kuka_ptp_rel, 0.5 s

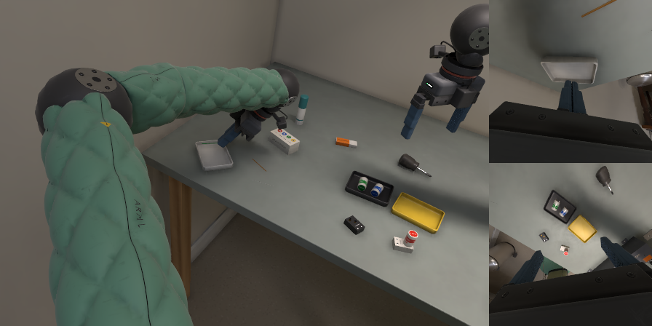R joints 108 68 -93 119 102 -98 52, 641 -371 236, 0 0 -100, 0 -100 0, 110. L joints 98 8 -111 75 77 -98 -45, 911 -12 59, 20 55 -81, -94 34 0, 0. Torso joints 516. Camera 151 256 659, 71 -31 -64, -33 -94 10

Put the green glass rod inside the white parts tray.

L: PTP_REL {A1 -1.77, A2 -0.41, A3 -0.37, A4 -1.04, A5 -1.23, A6 0.98, A7 0.21}
L: GRIP(0.3)
